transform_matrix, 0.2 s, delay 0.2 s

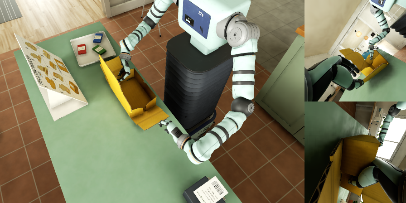R 485 -126 859, 81 7 -58, -5 100 5, 0, tips 12 31 105, 18 41 105, 4 43 104. L 478 295 934, 11 -64 -76, -13 75 -64, 18, tips 13 -24 104, 18 -55 105, 3 -54 105. Base. Camera 763 625 1775, -31 -47 -83, -82 57 -1
right matrix: -0.582 -0.049 0.812 0.485 0.013 0.998 0.069 -0.126 -0.813 0.050 -0.580 0.859; gripper: 0.000; thumb: 0.012 0.031 0.105; index: 0.018 0.041 0.105; middle: 0.004 0.043 0.104
left matrix: -0.986 -0.126 0.107 0.478 -0.165 0.754 -0.636 0.295 0.000 -0.645 -0.764 0.934; gripper: 0.018; thumb: 0.013 -0.024 0.104; index: 0.018 -0.055 0.105; middle: 0.003 -0.054 0.105
base: 0.000 0.000 0.000

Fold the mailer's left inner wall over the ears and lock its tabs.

right matrix: -0.566 -0.050 0.823 0.486 0.014 0.997 0.070 -0.126 -0.825 0.051 -0.564 0.857; thumb: 0.014 0.045 0.100; index: 0.017 0.033 0.102; middle: 0.004 0.039 0.102
left matrix: -0.986 -0.125 0.106 0.479 -0.164 0.750 -0.640 0.293 0.000 -0.649 -0.761 0.927; index: 0.018 -0.054 0.105
